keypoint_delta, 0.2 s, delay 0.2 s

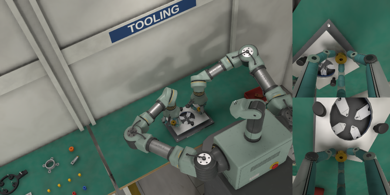R 79 1476 1105, 0 100 1, -19 -1 98, 35, tips 0 -25 147, 22 12 146, -22 13 146. L -77 1475 1028, 0 100 0, -96 0 -28, 35, tips 0 25 147, 22 -12 147, -22 -12 147. Base. Camera 1535, -12 76 64, 99 16 0

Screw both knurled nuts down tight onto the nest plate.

R500500501531500536469500460t500506500i495498500m505497500 L501501499543499486455499516t500494500i492504499m508504499 B500500500
